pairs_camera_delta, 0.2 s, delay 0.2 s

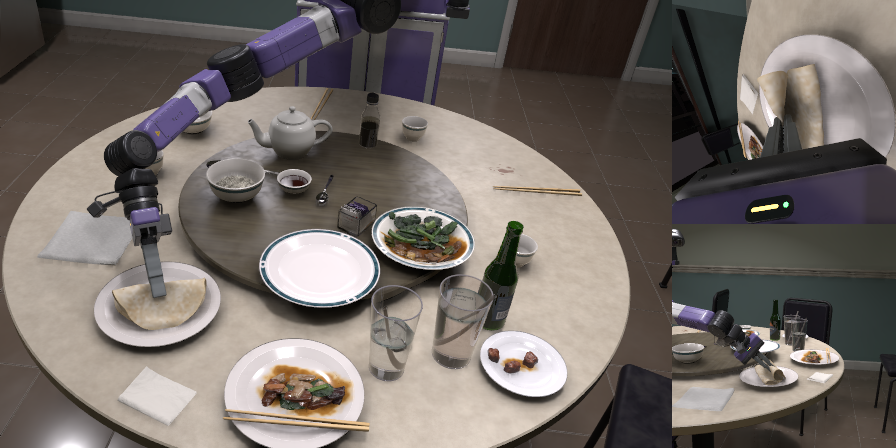R -324 122 1163, 23 97 -12, -32 19 93, 4. Camera 822, 6 -81 -59

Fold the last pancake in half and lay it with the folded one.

position x=-7 y=-1 z=+20 rotation rx=+0.0 ry=-0.1 rz=-0.1 grip=+2
